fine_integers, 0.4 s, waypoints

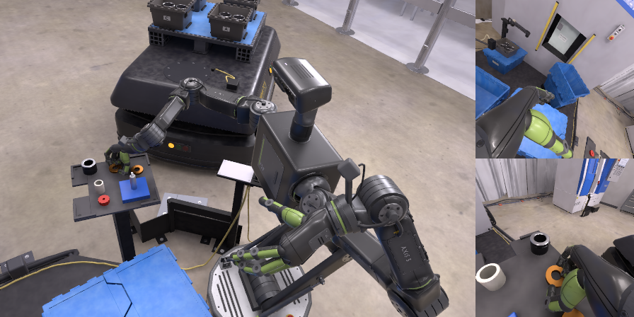R 575 -265 921, 36 25 -90, 56 -83 0, 24, tips 17 19 106, 17 73 107, 6 44 74, -10 40 66, -21 39 59. L 337 379 1340, 57 -70 -43, -65 -70 28, 96, tips 15 12 123, 21 -106 124, 4 -106 125, -13 -107 122, -28 -104 102. Base. Camera 528 706 1840, -30 -68 -67, -94 32 10
57487,-26490,92061,-28094,-8579,-6492,2404,1670,1936,10612,1671,7315,10705,630,4365,7372,-965,4002,6550,-2144,3887,5908,33650,37922,134020,21478,-6328,11685,9600,1502,1198,12309,2112,-10564,12424,398,-10618,12530,-1256,-10690,12154,-2815,-10436,10222,0,0,0

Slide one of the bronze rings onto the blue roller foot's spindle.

57498,-26493,93110,-28087,-8578,-6478,904,1689,2814,10456,1799,6413,10406,631,4367,6849,-959,3996,6028,-2007,3939,5484,33737,37913,134003,21479,-6332,11687,9600,1501,1195,12310,2112,-10562,12425,398,-10616,12531,-1257,-10692,12153,-2815,-10435,10223,10,-4,0
